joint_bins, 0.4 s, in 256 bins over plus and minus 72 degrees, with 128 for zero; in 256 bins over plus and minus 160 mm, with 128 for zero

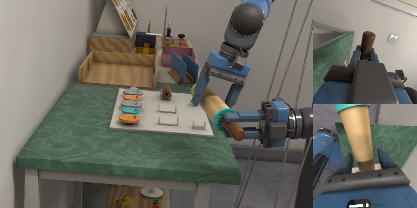R joints -46 30 58 -15 -86 153, 498 128 149, 22 -16 -96, 93 -27 25, 74. L joints 28 -1 62 105 -56 -27, 537 254 140, 90 -43 -8, 12 4 99, 27. Torso joints 845. Base. Camera 1241 1092 476, -50 -82 -27, -86 50 9

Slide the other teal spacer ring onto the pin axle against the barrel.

129 121 145 128 119 125 200 128 128 128 128 128 128 0 128 128 128 128
